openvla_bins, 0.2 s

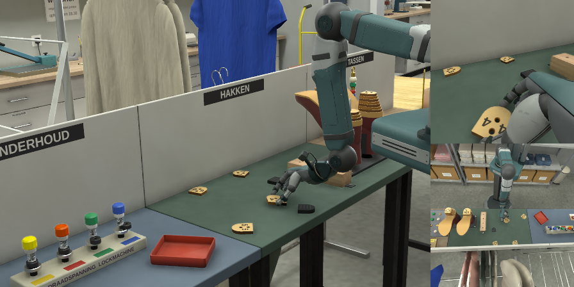R 178 153 1696, -66 74 13, -11 -27 96, 37, tips 15 10 124, 15 80 126, 6 44 68. Base. Camera 1440, -4 -96 -28

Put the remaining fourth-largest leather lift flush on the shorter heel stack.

127 121 126 131 123 111 110 128 125 128 128 132 128 128 128 129 128 128 128
